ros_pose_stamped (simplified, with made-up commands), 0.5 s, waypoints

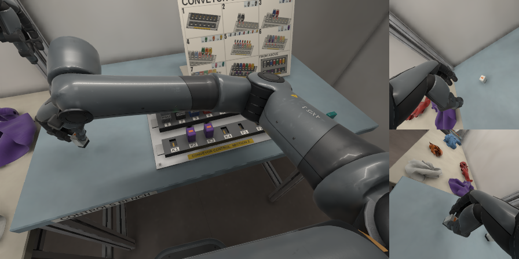R 441 227 957, 1 0 -100, 34 94 0, 15, tips 17 30 123, 25 62 124, 6 61 125, -13 41 58. L 587 272 1107, -1 1 -100, -97 -23 1, 42, tips 16 -17 123, 26 -76 124, 6 -76 125, -13 -40 67. Base. Camera 124 -15 1315, 60 -12 -79, -20 -98 0
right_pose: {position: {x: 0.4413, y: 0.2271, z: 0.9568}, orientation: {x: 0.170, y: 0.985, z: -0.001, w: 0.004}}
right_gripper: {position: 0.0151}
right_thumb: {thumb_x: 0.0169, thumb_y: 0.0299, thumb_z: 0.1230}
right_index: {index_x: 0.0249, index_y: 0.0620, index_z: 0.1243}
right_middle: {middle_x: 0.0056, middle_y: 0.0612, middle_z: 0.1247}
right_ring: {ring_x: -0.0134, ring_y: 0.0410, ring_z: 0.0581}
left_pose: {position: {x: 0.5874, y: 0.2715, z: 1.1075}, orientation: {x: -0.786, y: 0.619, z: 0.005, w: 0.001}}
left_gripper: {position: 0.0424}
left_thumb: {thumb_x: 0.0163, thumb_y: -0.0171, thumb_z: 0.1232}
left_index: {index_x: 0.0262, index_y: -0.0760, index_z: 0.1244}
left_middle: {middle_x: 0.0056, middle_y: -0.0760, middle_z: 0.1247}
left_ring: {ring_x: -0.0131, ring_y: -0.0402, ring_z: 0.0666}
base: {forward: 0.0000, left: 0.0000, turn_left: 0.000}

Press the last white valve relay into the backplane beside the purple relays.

right_pose: {position: {x: 0.4176, y: 0.0859, z: 0.9665}, orientation: {x: 0.042, y: 0.999, z: -0.013, w: 0.004}}
right_gripper: {position: 0.0005}
right_thumb: {thumb_x: 0.0223, thumb_y: 0.0699, thumb_z: 0.1021}
right_index: {index_x: 0.0229, index_y: 0.0392, index_z: 0.1145}
right_middle: {middle_x: 0.0056, middle_y: 0.0382, middle_z: 0.1125}
right_ring: {ring_x: -0.0132, ring_y: 0.0412, ring_z: 0.0576}
left_pose: {position: {x: 0.6558, y: 0.2276, z: 1.0028}, orientation: {x: -0.875, y: 0.484, z: 0.001, w: 0.003}}
left_gripper: {position: 0.0428}
left_thumb: {thumb_x: 0.0164, thumb_y: -0.0167, thumb_z: 0.1232}
left_middle: {middle_x: 0.0056, middle_y: -0.0765, middle_z: 0.1239}
left_ring: {ring_x: -0.0131, ring_y: -0.0402, ring_z: 0.0667}
